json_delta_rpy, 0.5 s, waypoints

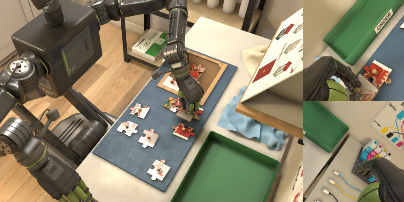R 441 -449 227, 0 0 -100, 100 0 0, 96, tips 15 -12 123, 21 106 124, 4 106 125, -13 107 122, -28 104 102. L 542 58 75, 1 -1 -100, -94 35 -1, 5, tips 15 -35 124, 24 -56 125, 7 -55 126, -10 -41 63, -22 -40 57. Base. Camera 792 -642 1010, -32 55 -77, 86 50 0

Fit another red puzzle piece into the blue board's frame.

{"right": {"position": {"x": -0.4, "y": 0.7, "z": 0.2}}, "left": {"position": {"x": -14.1, "y": 110.2, "z": -3.7}, "rotation": {"roll": 0.8, "pitch": 0.8, "yaw": 1.5}, "grip": 0.00, "thumb": {"thumb_x": 0.0, "thumb_y": -3.1, "thumb_z": -0.8}, "index": {"index_x": 0.2, "index_y": 0.7, "index_z": -0.2}, "middle": {"middle_x": -0.1, "middle_y": 1.8, "middle_z": -1.2}, "ring": {"ring_x": -0.1, "ring_y": -0.1, "ring_z": 0.7}, "little": {"little_x": 0.2, "little_y": 0.0, "little_z": 0.0}}, "base": {"forward": 0.0, "left": -0.4, "turn_left": 0.0}}
